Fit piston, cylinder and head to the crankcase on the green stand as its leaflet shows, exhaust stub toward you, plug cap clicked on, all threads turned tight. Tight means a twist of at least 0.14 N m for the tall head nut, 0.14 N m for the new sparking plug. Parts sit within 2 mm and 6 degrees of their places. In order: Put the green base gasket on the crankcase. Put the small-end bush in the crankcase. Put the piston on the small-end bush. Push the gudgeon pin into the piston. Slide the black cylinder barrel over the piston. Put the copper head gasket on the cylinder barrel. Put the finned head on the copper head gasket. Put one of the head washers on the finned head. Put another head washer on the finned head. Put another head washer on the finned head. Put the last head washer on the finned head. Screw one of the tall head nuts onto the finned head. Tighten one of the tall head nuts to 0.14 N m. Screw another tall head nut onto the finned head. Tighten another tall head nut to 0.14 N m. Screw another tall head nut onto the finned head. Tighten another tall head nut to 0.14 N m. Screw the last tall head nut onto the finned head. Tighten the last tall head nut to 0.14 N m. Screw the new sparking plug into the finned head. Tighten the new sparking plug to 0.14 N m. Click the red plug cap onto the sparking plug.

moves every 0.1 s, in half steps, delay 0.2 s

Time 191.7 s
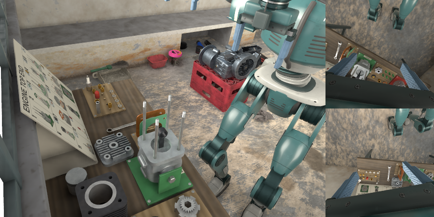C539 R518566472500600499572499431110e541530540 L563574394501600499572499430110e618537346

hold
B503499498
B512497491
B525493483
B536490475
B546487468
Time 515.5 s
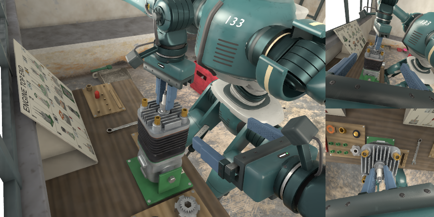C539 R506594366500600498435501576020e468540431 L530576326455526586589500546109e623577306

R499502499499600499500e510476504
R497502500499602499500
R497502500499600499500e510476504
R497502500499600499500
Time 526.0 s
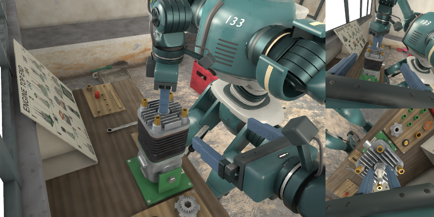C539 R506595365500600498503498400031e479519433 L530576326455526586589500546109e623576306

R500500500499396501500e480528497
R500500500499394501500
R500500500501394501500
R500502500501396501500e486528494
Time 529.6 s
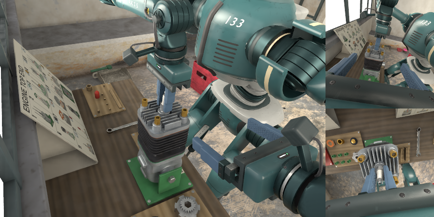C539 R506595365499600498457501590020e467544430 L530576326455526586589500546109e623577306

R500500500497604497500
R500500500499606499500e506478506
R500500500499606499500
R500500500499604499500e507474507
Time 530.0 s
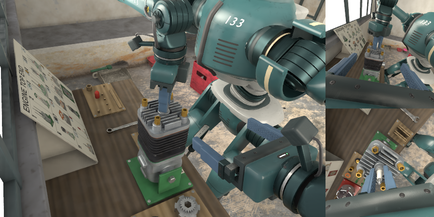C539 R506596365500600498535502594020e468540431 L530576326455526586589500546109e623577306

R500500500499604499500
R500500500499604499500
R500500500499604499500e511474506
R500500500499606499500
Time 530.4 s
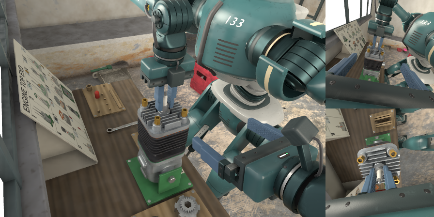C539 R506596365500600498592501539020e470535432 L530576326455526586589500546109e623577306

R500500500499604499500
R500500500499606499500e514470506
R500500500499606499500
R500500500499604499500e520468506
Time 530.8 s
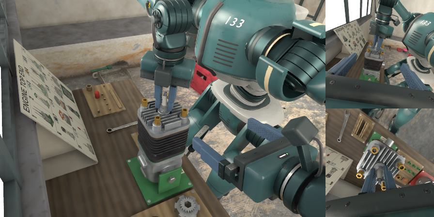C539 R506596365500600499592500461020e472529432 L530576326455526586589500546109e623577306

R500500500499604499500
R500500500499604499500
R500500500497606500500e527466504
R500500500497606500500
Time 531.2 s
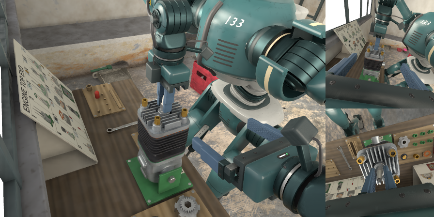C539 R506596365500600499536499407020e477522433 L530576326455526586589500546109e623577306

R500500500499604499500e531466503
R500500500499596499500
R500500500499560501500
R500500500500522500500
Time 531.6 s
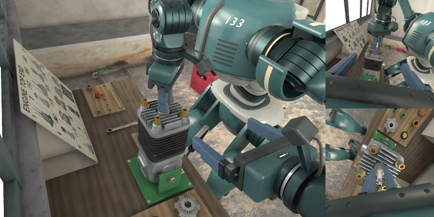C539 R506596365500600498457499410020e483515433 L530576326455526586589500546109e623577306

hold
hold
hold
hold
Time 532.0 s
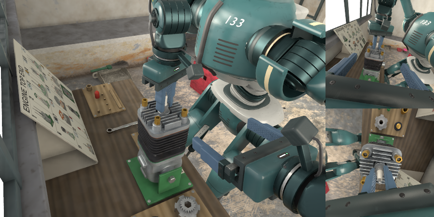C539 R506596365500600498435499424020e486513433 L530576326455526586589500546109e623577306

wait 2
R499500501500500500511
hold
R500500500
hold
R500500500499476501500
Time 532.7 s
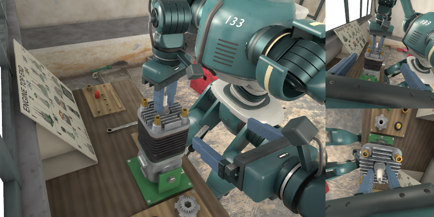C539 R506596365500600498435499424031e486513433 L530576326455526586589500546109e623577306

R500500500499434501500
R500500500500404500500e470528501
R500500500500396500500
R500500500500394500500
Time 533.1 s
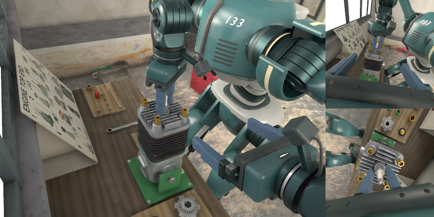C539 R506596365500600498463498407031e483515433 L530576326455526586589500546109e623577306

R500500500501396501500e475530497
R500500500501396501500
R500500500500396500500e480528497
R500502500500396500500
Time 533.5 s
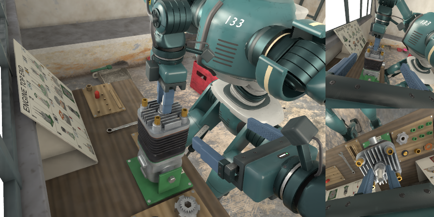C539 R506596365500600498542498409031e477522433 L529576326455526586589500546109e623577306

R501500501499396501500
R500500500499396501500e486526497
R500500500501396501500
R500500500501394501500
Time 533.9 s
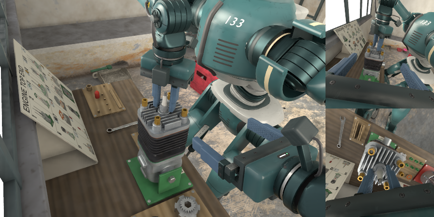C539 R506596365500600497594499467031e472529433 L530576326455526586589500546109e623577306

R500500500500396503500e490524496
R500502500499396501500
R503502500500394500500e492522497
R500500500501396501500
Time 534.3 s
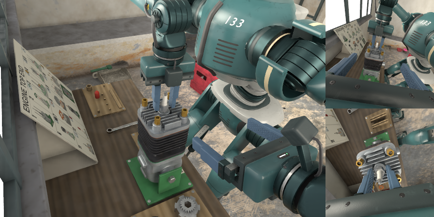C539 R506596365500600498589501545031e469535432 L530576326455526586589500546109e623577306

R500500500500396503500
R500500500501394501500e494522494
R500500500501394501500
R500500500499394501500
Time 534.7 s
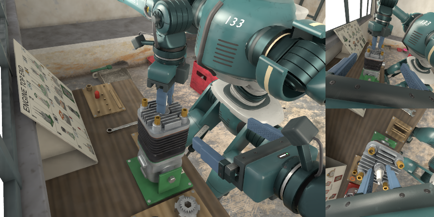C539 R506596366500600498530502595031e467541431 L530576326455526586589500546109e623577306

R501500501500396500500e496516499
R500500500501394501500
R500500500500396503500
R500500500499396501500e497516497
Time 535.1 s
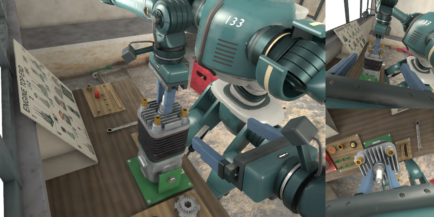C539 R506596366500600498451502587031e466545431 L530576326455526586589500546109e623577306

R501500501501394501500
R500500500501418501500
R500502500500462500500
R500502500
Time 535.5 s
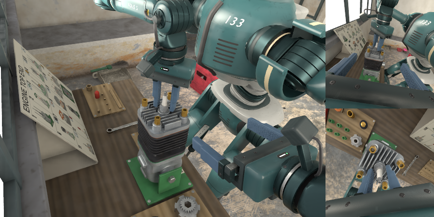C539 R507596366500600498404500528031e466549430 L530576326455526586589500546109e623576306

hold
R500500500500500500484
hold
hold
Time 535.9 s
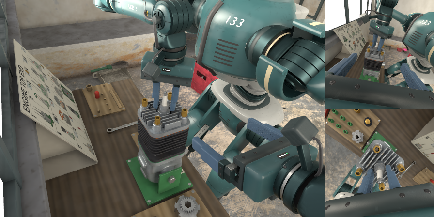C539 R506596366500600498402500519031e465550430 L530576326455526586589500546109e623576306

hold
R501500499500508500500
R501500499500544500500e503488500
R501500499499584499500
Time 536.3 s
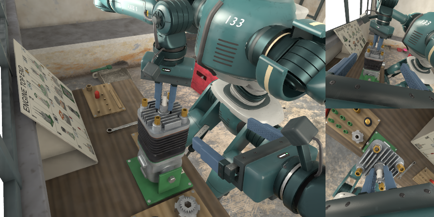C539 R506596366500600498402500519020e465550430 L530576326455526586589500546109e623576306

R500500500499600499500e501484504
R500500500499604499500
R500500500499604499500e503480506
R500498500499606499500
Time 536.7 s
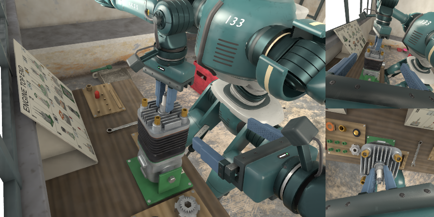C539 R506596366499600498431501573020e466547430 L530576326455526586589500546109e623576306

R499498501499606499500
R499498501497606497500e501480507
R499498501497606497500
R499498501499604499500e504478507
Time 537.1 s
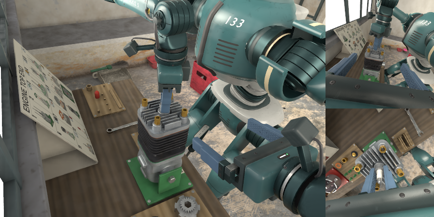C539 R507596365499600499505501600020e467543430 L530576326455526586589500546109e623577306

R497498503499604499500
R497498503499604499500e507474507
R497498503499604499500
R499498504499604499500
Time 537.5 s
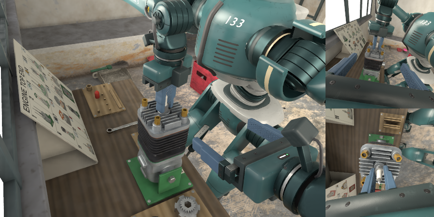C539 R506596365500600498576501566020e468539431 L530576326455526586589500546109e623577306

R499498504500604497500e511472506
R499498504500604497500
R500498503501604499500
R501498504500604497500e516470504
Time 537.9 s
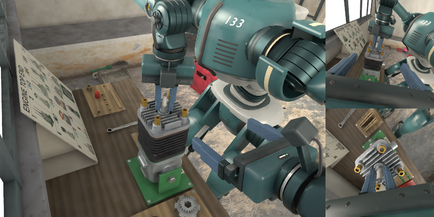C539 R506596365500600498600500491020e470533432 L530576326455526586589500546109e623577306

R501498504500606497500
R501498504500604497500
R503498503500604497500e521468504
R503498503500606497500
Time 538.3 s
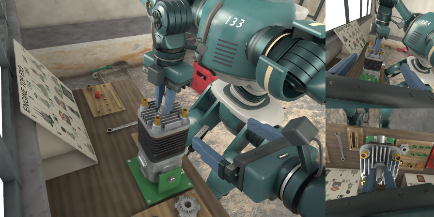C539 R506596365499600498563499422020e474527433 L530576326455526586589500546109e623577306

R503498503500604497500
R501498501500604497500e528466503
R503498500499604499500
R503498500499598499500
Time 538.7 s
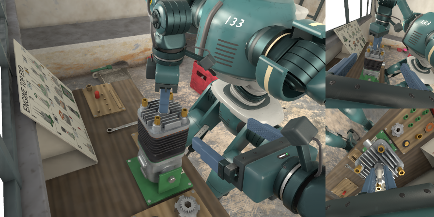C539 R506596365499600498488498401020e479520433 L529576326455526586589500546109e623577306

R503498500499560499500
hold
hold
hold
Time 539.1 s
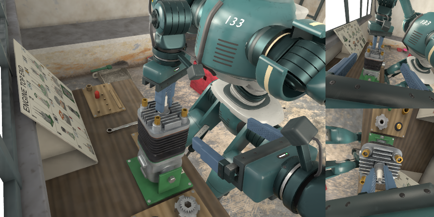C539 R506596365499600498436498423020e484514433 L529576326455526586589500546109e623577306

R501498499499500499511
hold
hold
R500500500500498500500
R500500500500474500500
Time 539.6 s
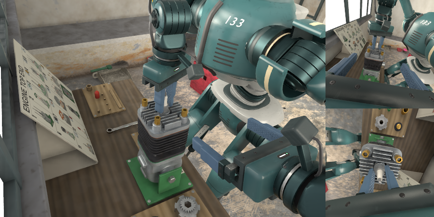C539 R506596365500600498436498423031e484514433 L530576326455526586589500546109e623577306

R500500500500432500500e480518500
R500500500500404500500
R500502500499398501500
R500502500499396501500e475530500
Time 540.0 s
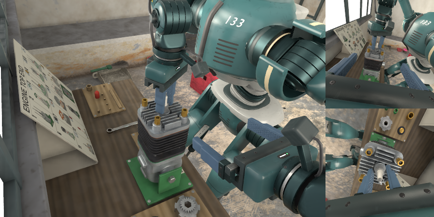C539 R506596365500600498457498410031e482516433 L530576326455526586589500546109e623577306

R499500501501394501500
R500498500501396501500
R500500500500394500500e480528497
R500502500499396501500
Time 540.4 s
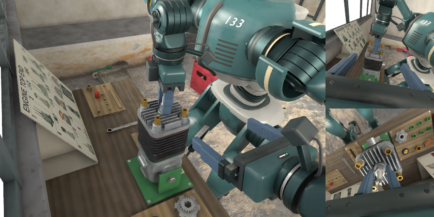C539 R506596365500600498534498406031e476523433 L530576326455526586589500546109e623577306

R500500500500396503500
R500500500501394501500e486528494
R500500500501396501500
R500500500500396500500
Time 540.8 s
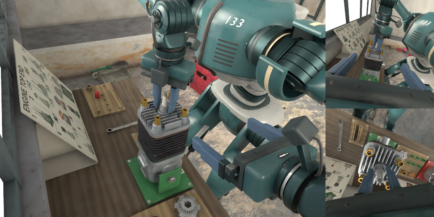C539 R506596365500600498591499459031e472530433 L530576326455526586589500546109e623577306

R500500500500394500500e490522499
R500500500500396503500
R503500500500394503500
R501502501501396501500
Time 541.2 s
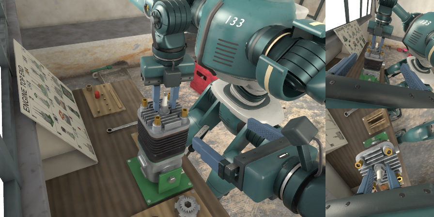C539 R506596365501600498593500538031e469536432 L529576326455526586589500546109e623577306

R500502500501396501500e494520497
R500500500500394500500
R500500500500394500500
R500500500500396503500e497518494
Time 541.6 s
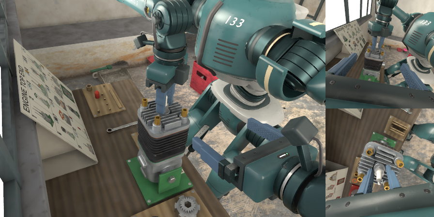C539 R506596366500600498537502593031e467541431 L529576326455526586589500546109e623577306

R500500500500396503500
R501500501501394501500e497514497
R500500500500394500500
R500500500500396500500
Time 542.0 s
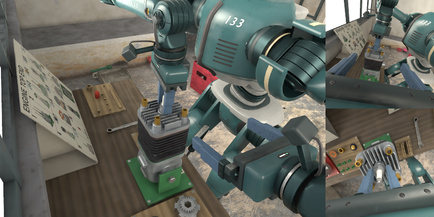C539 R506596366499600498459501591031e466546430 L530576326455526586589500546109e623577306

R500502500501396501500e497512500
R500500500499418501500
R500500500500460500500
hold
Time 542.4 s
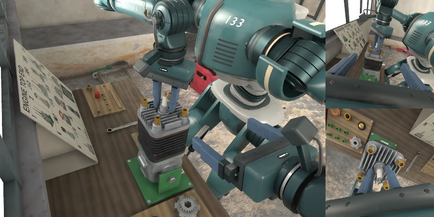C539 R506596366500600498406501533031e466549430 L530576326455526586589500546109e623577306

hold
R500500500500502500484
hold
hold
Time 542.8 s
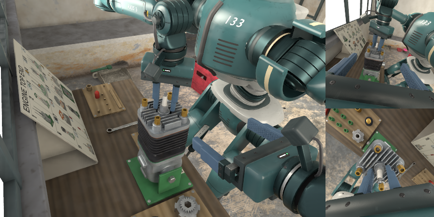C539 R506596366500600498401500516031e465550430 L530576326455526586589500546109e623577306

hold
R501500501500508500500
R500500500500544500500
R500500500500582500500
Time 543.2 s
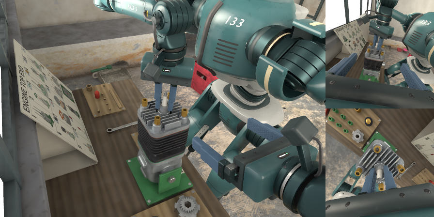C539 R506596366500600498402500518020e465550430 L530576326455526586589500546109e623577306

R500500500499602499500e503482503
R500500500499604499500
R500500500499604499500
R500500500499604499500e501480507
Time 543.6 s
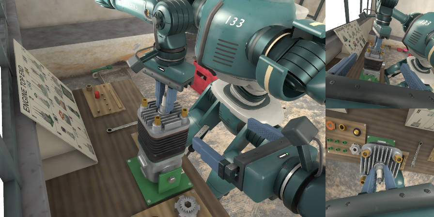C539 R506596366500600498430501572020e466548430 L530576326455526586589500546109e623577306

R499500501499604499500
R499500501499606499500
R499500501499604499500e503482506
R499500501499604499500
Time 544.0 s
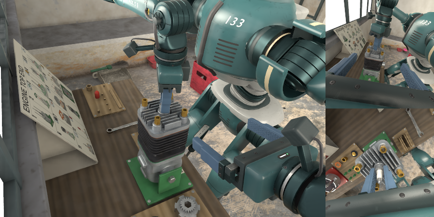C539 R506596365499600499503501600020e467543430 L530576326455526586589500546109e623576306

R499500501499606499500e504476507
R497500503499604499500
R499500504499606499500e506476508
R499500504499606499500
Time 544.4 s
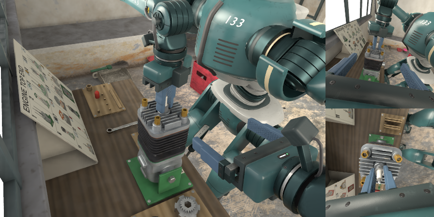C539 R506596365500600498574501567020e468539431 L530576326455526586589500546109e623576306

R499500504499604499500e510472507
R499500504499604499500
R499500504499604499500
R500500503500604497500e513472504
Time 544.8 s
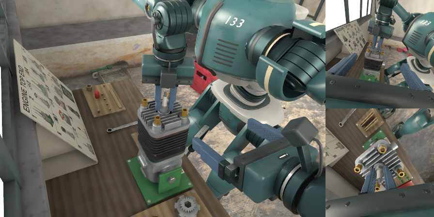C539 R506596365500600498600500494020e470534432 L530576326455526586589500546109e623577306

R500500503500606497500
R500500503500604497500e518470504
R501500504500604497500
R501500504500604497500
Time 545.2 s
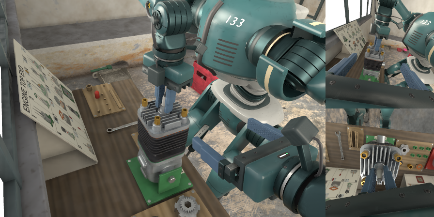C539 R506596365499600498565499424020e473528433 L530576326455526586589500546109e623576306

R500500503500604497500e523468503
R501500501499604499500
R501500501499606499500
R501500501500598497500e530470501
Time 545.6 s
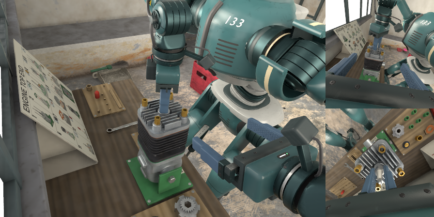C539 R506596365500600498491498400020e478521433 L530576326455526586589500546109e623577306

R501500501500558500500
R501500501500520500500
hold
hold
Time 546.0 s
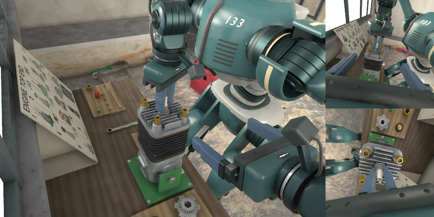C539 R506596365499600498439498421020e484515433 L530576326455526586589500546109e623577306

R500500500500500500511
hold
hold
R500500500
